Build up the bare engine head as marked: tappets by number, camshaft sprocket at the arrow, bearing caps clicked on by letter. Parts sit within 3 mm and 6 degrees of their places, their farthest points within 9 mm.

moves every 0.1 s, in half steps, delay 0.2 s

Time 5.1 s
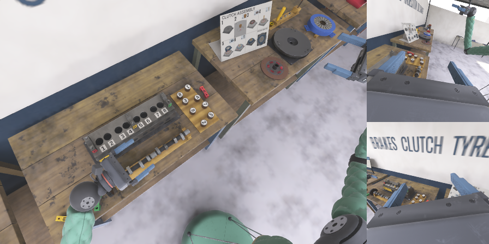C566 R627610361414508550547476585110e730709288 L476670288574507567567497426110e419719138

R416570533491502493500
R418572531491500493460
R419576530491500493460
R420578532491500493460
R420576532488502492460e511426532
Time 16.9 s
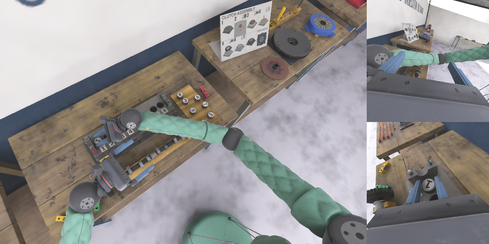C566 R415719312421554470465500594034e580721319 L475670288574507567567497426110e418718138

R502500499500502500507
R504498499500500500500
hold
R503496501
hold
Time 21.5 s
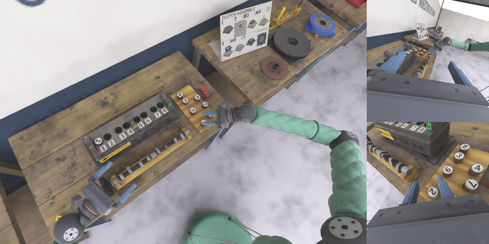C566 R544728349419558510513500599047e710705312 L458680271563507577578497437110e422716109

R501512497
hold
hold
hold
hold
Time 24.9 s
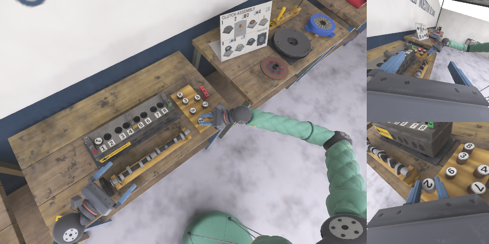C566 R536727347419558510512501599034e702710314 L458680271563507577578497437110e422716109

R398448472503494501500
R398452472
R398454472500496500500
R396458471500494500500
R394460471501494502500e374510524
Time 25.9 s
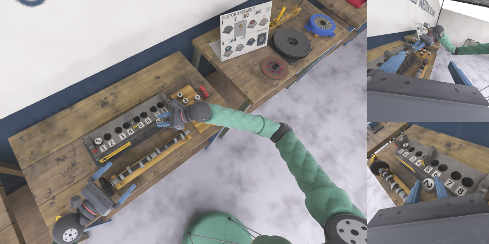C566 R479704333419559503503500600034e635723330 L458680271563507577578497437110e422716109

R393478469
R394482471500496500500
R394488471498496501500
R392494472499494503500
R396506472501496502500
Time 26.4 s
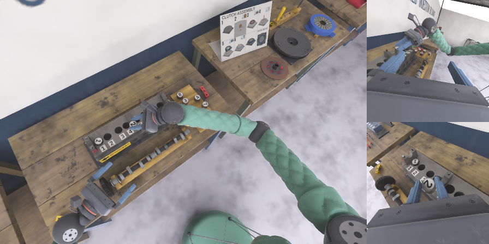C566 R450699326419559499499500600034e606721328 L458680271563507577578497437110e422716109

R402518475
R423534479500498500500
R445546485
R474548493
R495540498501500502500
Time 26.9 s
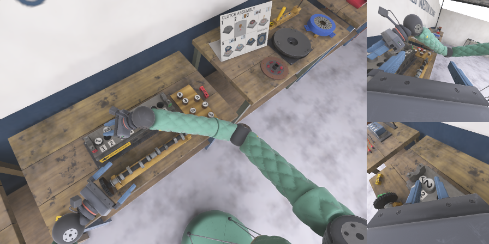C566 R425705319419559496495500600034e586720322 L458680271563507577578497437110e422715109

R504526500
R504514500
hold
R502498499 L502498499
hold
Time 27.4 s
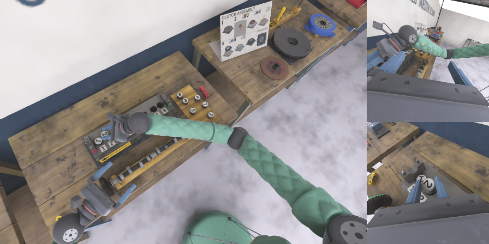C566 R423713319419558496495500600034e587723320 L458680271563507577578497437110e422715109

hold
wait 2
R504496500
hold
R504496500
hold
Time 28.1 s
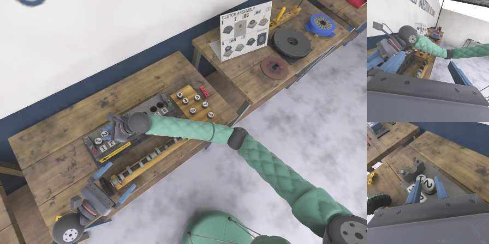C566 R423714319419558496495500600034e587723320 L458680271563507577578497437110e422715109

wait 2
R504498499
R504502499
R504506500
R504508500499498498500
R504508499499494498500
R503508497500488500500
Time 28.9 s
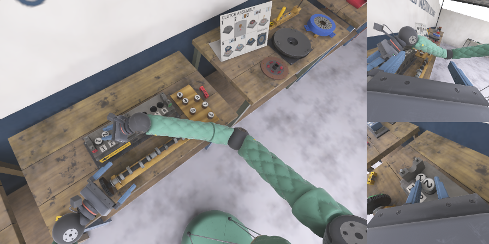C566 R423715319419558496495500600034e587724320 L458680271563507577578497437110e422715109

R504508499499486503500
R504510500500488500500
R504510499500492500500
R504506499500494500500
R504506499
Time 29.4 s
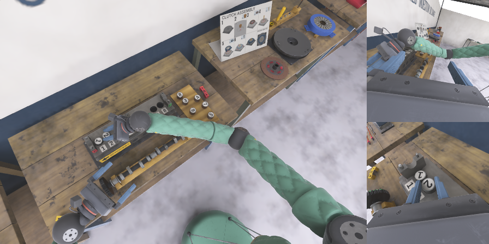C566 R423718319420559488486500599034e588724321 L458680271563507577578497437110e422715109

R504504499500498500510
R504502499500498500507
hold
hold
hold
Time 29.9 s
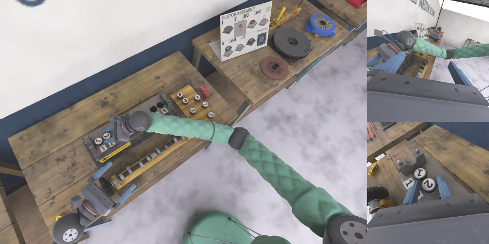C566 R423720319420558486483500599041e589724321 L458680271563507577578497437110e422715109

hold
Re493492503
Re499472520
Re505452535
Re506440541
Re502438538
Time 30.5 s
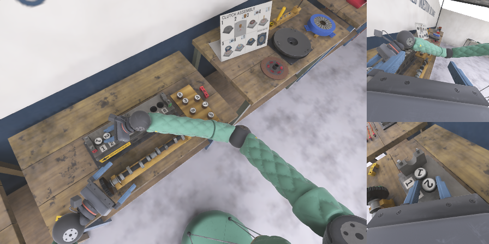C566 R423720319420559486483500599041e589722323 L458680271563507577578497437110e422716109

Re501438536
Re500438532
Re496454523
hold
hold
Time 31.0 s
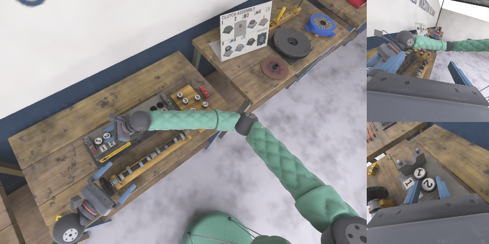C566 R423720319420558486483500599041e593706333 L458680271563507577578497437110e422715109

hold
R502488499
R504476500
R516454509500502500500
R534440521
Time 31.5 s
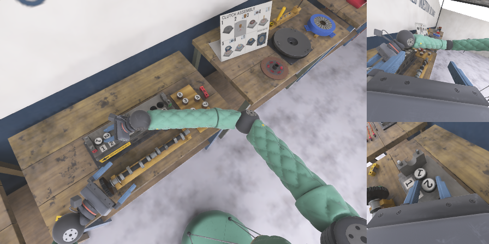C566 R423719319420558486483500599041e593703335 L458680271563507577578497437110e422716109

R558434537500506500500
R574440546499510498500
R585448556501512497500
R588458559501514497506
R591468561499514498500e576482519
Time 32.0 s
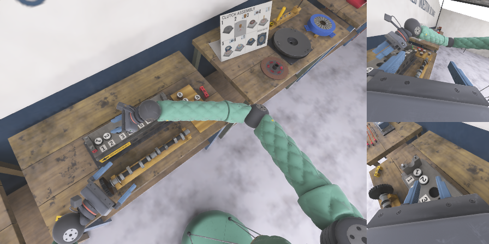C566 R436705327420559490489501599041e602697340 L458680271563507577578497437110e422716109

R594472562499514498500e582482517
R594476564501514497500e581484513
R594482562501516497500e581488509
R594486564499516498500
R597490565499516498500
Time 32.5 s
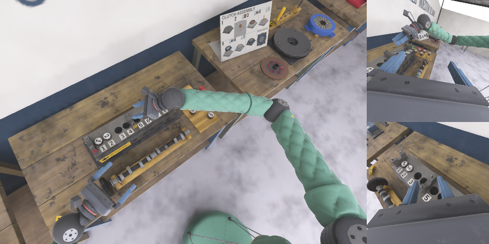C566 R459698343421561501501500600047e624692345 L458680271563507577578497437110e422716108

R596498563499514498500
R595502561499514498500
R594508564499514498500e581488493
R594514564501516497500
R594524562501516497500
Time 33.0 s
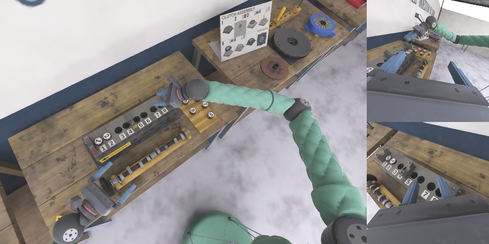C566 R487698362423562513517501599047e653688345 L458680271563507577578497437110e422716108

R593534560499516498500
R585544556499514498500
R582556554499514498500
R570570545499514498500
R558580537499512498500e536518481
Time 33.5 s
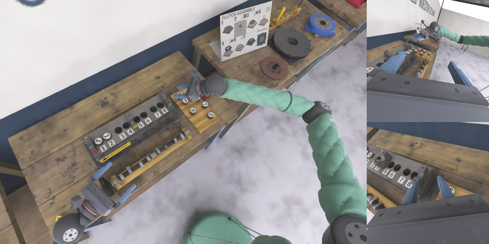C566 R509708377426564523530500595047e673688340 L458680271563507577578497437110e422716108

R537582524501508497500e520520486
R523574514502506499500e509520490
R509560505e495524493
R504544500
R501524497
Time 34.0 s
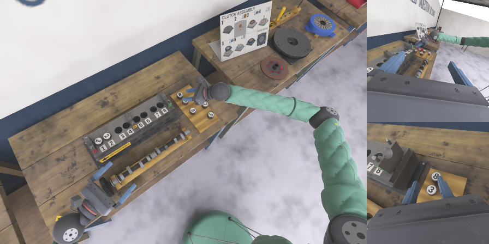C566 R518727383429564528536500593047e680691336 L458680271563507577578497437110e422716109

R501514497
hold
hold
hold
hold
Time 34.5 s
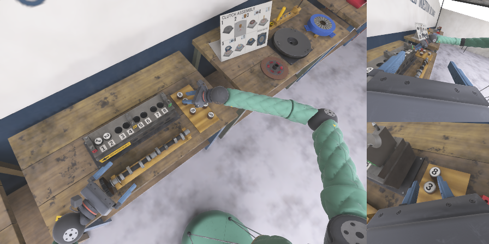C566 R519733383429564528536500593047e680694335 L458680271563507577578497437110e422716109

hold
R499498498
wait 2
R501496497
hold
R501498497
R502504499
R502514499
R502522499
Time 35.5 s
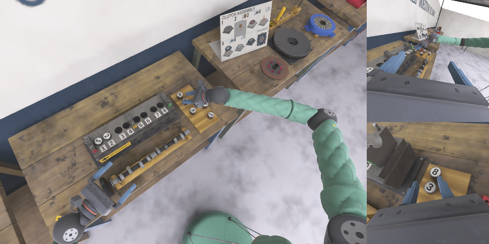C566 R518733383429564528536500593047e680694335 L458680271563507577578497437110e422716109

R501526497
R499518498
R499510498
R502502499
hold
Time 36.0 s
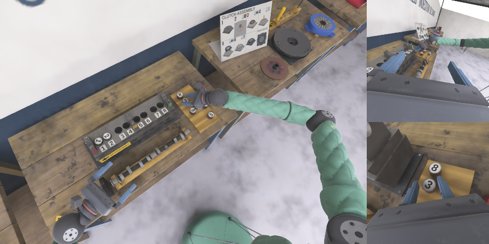C566 R518739383429564528536500593047e679696334 L458680271563507577578497437110e422716109

R502496499500500500479
hold
hold
R501498497
hold
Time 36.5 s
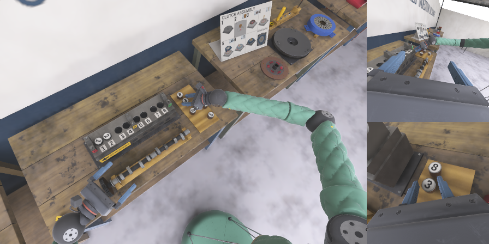C566 R518739383429564528536500593035e679696334 L458680271563507577578497437110e422716109

hold
R502498499500500500491
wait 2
R502488499
R499474498
R497442497
R493416492e489472515
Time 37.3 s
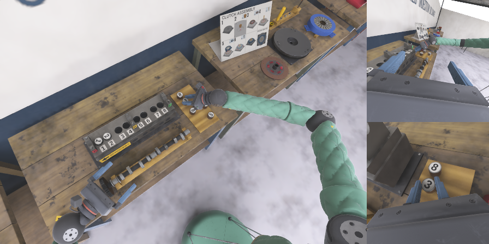C566 R518738383429564528536500593034e679696334 L458680271563507577578497437110e422716109

R484394487
R472388479
R457392468500498500500
R445400464
R435414455500498500500e429488526
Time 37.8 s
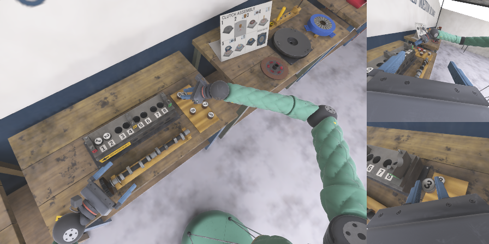C566 R512713379429565528536500593034e675689339 L458680271563507577578497437110e422716109

R425426448e418492526
R417438443e406502523
R412450441501498502500e400506519
R408460436e394508514
R408474436e392508511
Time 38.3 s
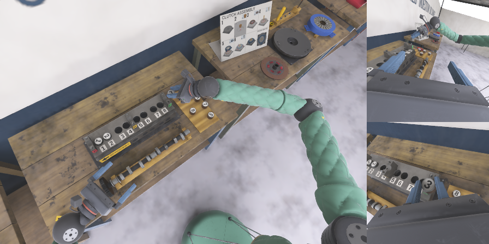C566 R492695366428565527535500594034e655687345 L458680271563507577578497437110e422716109

R405482435498498501500
R404490433
R407498434
R408506436501498502500
R405514435
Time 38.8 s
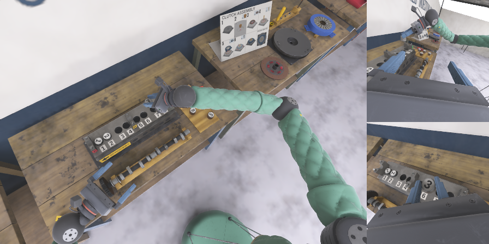C566 R467692350428565525534500594034e628689346 L458680271563507577578497437110e422716109

R408522436e396516481
R411532439
R417540443
R432550449500498500500
R450554462
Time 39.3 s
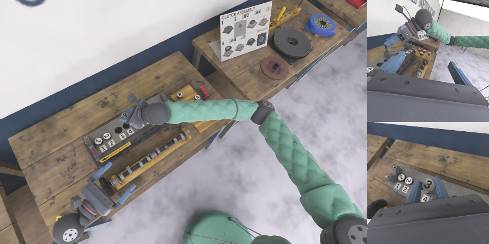C566 R442700334428564525533500594034e603695341 L458680271563507577578497437110e422715109

R475550480
R492542490
R502528499
R503512501
R503502501
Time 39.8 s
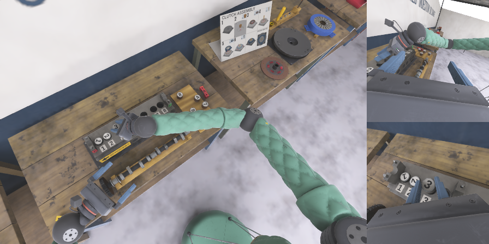C566 R435713328428564524532500595034e597702337 L458680271563507577578497437110e422715109

hold
hold
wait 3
R504496500
hold
hold
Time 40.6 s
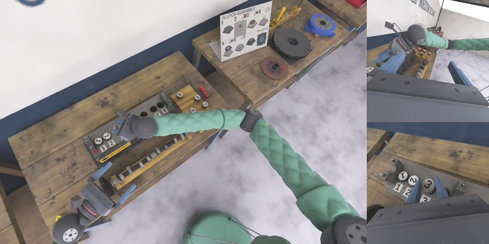C566 R435714328428564524532500595034e597702336 L458680271563507577578497437110e422715109

R504494499
hold
R502496499
R503502501
R503506501
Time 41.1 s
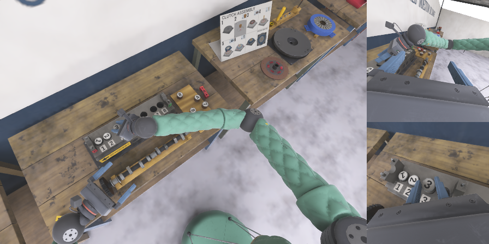C566 R435713329428564524532500595034e597702336 L458680271563507577578497437110e422715109

R504508499500502500500
R504508499500504500500
R504508499501508502500
R503506501501514502500
R502506499500514500500
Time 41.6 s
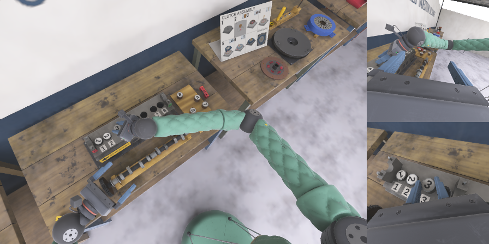C566 R435716329428564526535500594034e597704336 L458680271563507577578497437110e422715109

R504508499499510498500
R504508499500506500500
R504508499500506500500e490504496
R504506499
R504502499500502500510
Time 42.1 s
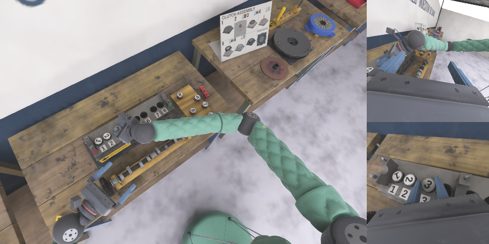C566 R435719329430564532542500591034e596706334 L458680271563507577578497437110e422715109

R504500499500500500507
R504498499
hold
hold
hold
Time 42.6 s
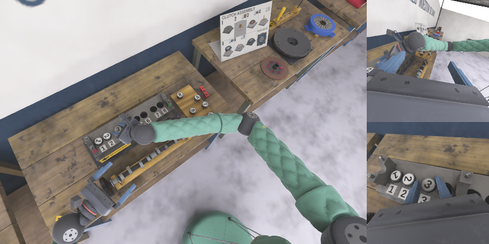C566 R435720329431564533544500590041e595707334 L458680271563507577578497437110e422716109

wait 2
R502488499
R504474500
R513454506
R526438516499500498500
R549436530499500496500
R573442542497500493500
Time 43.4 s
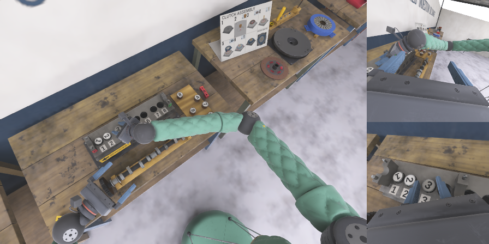C566 R436714330431564533544500590041e596703336 L458680271563507577578497437110e422716109

R590458552496500489500
R593466555493500488506e569464528
R593482555493500488500e572470523
R596486556493502488500e575474520
R598494558495502487500
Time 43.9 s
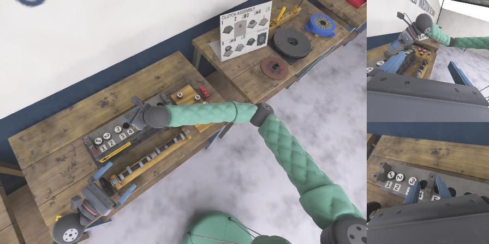C566 R456703342437571531544500590043e614694343 L458680271563507577578497437110e422715109

R598496558495500487500
R598500558493500488500
R598504558493500488500
R598510556495500487500
R598512558495500487500
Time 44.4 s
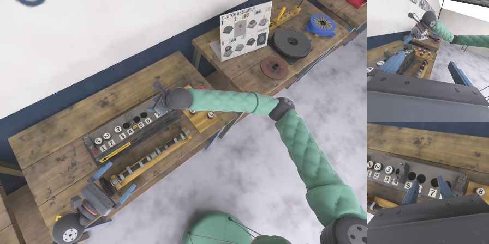C566 R481703356445579527544500590047e636689346 L458680271563507577578497437110e422716108

R598516558493500488500
R596518556493502488500e565484496
R595524555495502487500e562484494
R595528555495500487500
R594536553493500488500
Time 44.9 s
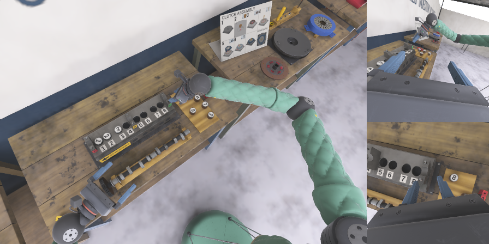C566 R504707370453585523544500590047e652685346 L458680271563507577578497437110e422716108

R592540554493502488500
R587548549496502489500
R578554544496500491500
R561562534497500493500
R542560524
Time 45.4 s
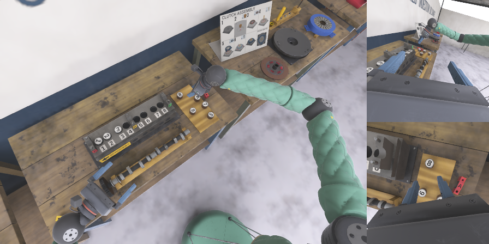C566 R529718385464591518545500589047e672683341 L458680271563507577578497437110e422716108

R522554511499500498500
R510538503
R502524499
R500512500
R500502500
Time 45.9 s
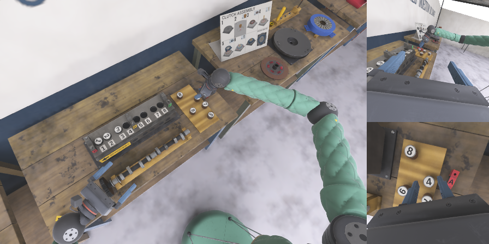C566 R537732389466593517545500589047e675686339 L458680271563507577578497437110e422716109

hold
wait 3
R499496498
R499496496
hold
hold
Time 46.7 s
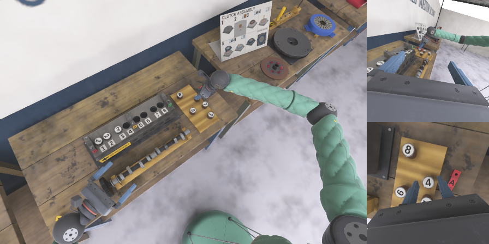C566 R537733389466593517545500589047e675687339 L458680271563507577578497437110e422716109

hold
R499506498
R499514498
R499524498
R501526497
R501520497
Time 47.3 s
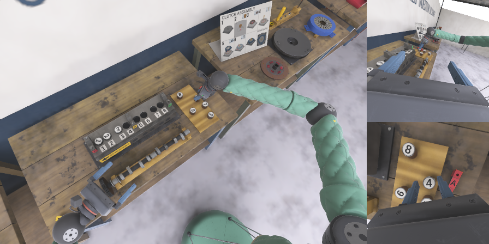C566 R536735389466593517545500589047e675687339 L458680271563507577578497437110e422716109

R502510499
R502504499
R501500497
hold
R499496498500500500479
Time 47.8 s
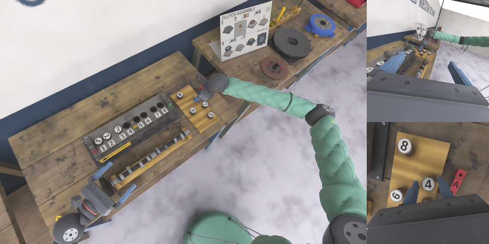C566 R536740389466593517545500589047e675689339 L458680271563507577578497437110e422716109

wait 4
R502498499500500500492
hold
hold
R501488497
R499474496
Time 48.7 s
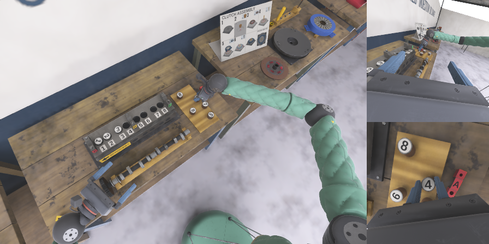C566 R536740389466593517545500589034e675689339 L458680271563507577578497437110e422716109

R488446492500498500500e483482511
R477426486500494500500
R459412473500486500500
R442412463500478500500
R431416457500472500500
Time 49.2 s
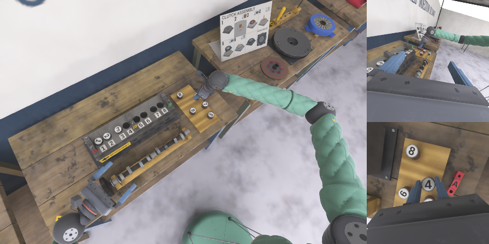C566 R534731388466593516544500590034e673686340 L458680271563507577578497437110e422716108

R425420452500468500500
R422428449500468500500
R417432449501466502500
R417440449501468502500
R416442445500468500500
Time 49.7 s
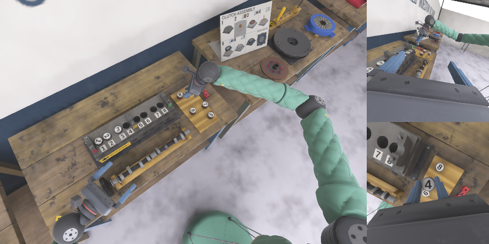C566 R516711377464593507520500598034e658682346 L458680271563507577578497437110e422716109

R415446444500468500500
R411448443500466500500
R411456443500468500500
R411460443501468502500
R407466440499468503500
